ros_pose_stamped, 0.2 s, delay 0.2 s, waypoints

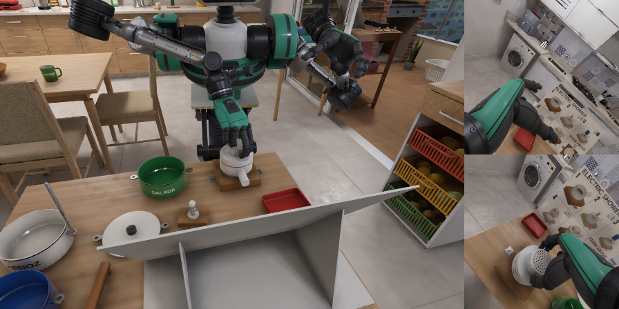R 466 -5 109, -2 -2 -100, 89 45 -3, 59, tips 15 10 124, 24 84 125, 6 83 125, -10 40 66, -21 40 59. L 498 197 342, 74 -61 -29, -61 -79 8, 96, tips 15 12 123, 24 -105 124, 6 -106 125, -10 -41 67, -21 -39 60. Base. Camera 1049 -90 508, -80 10 -59, 11 99 2
right_pose: {position: {x: 0.4659, y: -0.0048, z: 0.1090}, orientation: {x: -0.524, y: -0.852, z: 0.013, w: 0.005}}
right_gripper: {position: 0.0587}
right_thumb: {thumb_x: 0.0148, thumb_y: 0.0098, thumb_z: 0.1243}
right_index: {index_x: 0.0237, index_y: 0.0836, index_z: 0.1251}
right_middle: {middle_x: 0.0061, middle_y: 0.0834, middle_z: 0.1254}
right_ring: {ring_x: -0.0099, ring_y: 0.0405, ring_z: 0.0660}
right_little: {little_x: -0.0210, little_y: 0.0395, little_z: 0.0594}
left_pose: {position: {x: 0.4977, y: 0.1972, z: 0.3417}, orientation: {x: 0.766, y: -0.239, z: 0.553, w: 0.223}}
left_gripper: {position: 0.0960}
left_thumb: {thumb_x: 0.0150, thumb_y: 0.0123, thumb_z: 0.1230}
left_index: {index_x: 0.0237, index_y: -0.1054, index_z: 0.1243}
left_middle: {middle_x: 0.0059, middle_y: -0.1061, middle_z: 0.1253}
left_ring: {ring_x: -0.0096, ring_y: -0.0405, ring_z: 0.0667}
left_little: {little_x: -0.0213, little_y: -0.0392, little_z: 0.0595}
base: {forward: 0.0000, left: 0.0000, turn_left: 0.000}

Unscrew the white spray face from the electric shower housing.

right_pose: {position: {x: 0.4679, y: -0.0050, z: 0.1110}, orientation: {x: -0.830, y: -0.558, z: 0.012, w: -0.004}}
right_gripper: {position: 0.0588}
right_thumb: {thumb_x: 0.0149, thumb_y: 0.0101, thumb_z: 0.1243}
right_index: {index_x: 0.0237, index_y: 0.0834, index_z: 0.1251}
right_middle: {middle_x: 0.0058, middle_y: 0.0836, middle_z: 0.1251}
right_ring: {ring_x: -0.0099, ring_y: 0.0405, ring_z: 0.0662}
right_little: {little_x: -0.0207, little_y: 0.0395, little_z: 0.0593}
left_pose: {position: {x: 0.4981, y: 0.1974, z: 0.3419}, orientation: {x: 0.766, y: -0.239, z: 0.553, w: 0.223}}
left_thumb: {thumb_x: 0.0150, thumb_y: 0.0119, thumb_z: 0.1231}
left_index: {index_x: 0.0238, index_y: -0.1054, index_z: 0.1243}
left_middle: {middle_x: 0.0055, middle_y: -0.1062, middle_z: 0.1253}
left_ring: {ring_x: -0.0098, ring_y: -0.0401, ring_z: 0.0667}
left_little: {little_x: -0.0210, little_y: -0.0391, little_z: 0.0593}
base: {forward: 0.0006, left: 0.0001, turn_left: 0.000}
